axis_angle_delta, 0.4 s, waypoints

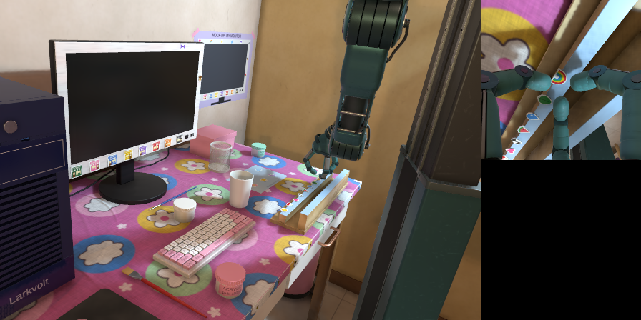R 82 -450 50, 1 0 -100, -94 34 -1, 25, tips 0 -21 136, 18 10 136, -18 10 136. Base. Camera 188 798 548, 14 -92 -36, -98 -19 11

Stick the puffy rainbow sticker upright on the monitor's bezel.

position: 0.0 0.0 -0.4; rotation: -0.32 0.95 0.09 0.4; gripper: 2.5; thumb: 0.0 -0.1 0.0; index: 0.0 0.0 0.0; middle: 0.0 0.0 0.0
base: 0.0 0.0 0.0
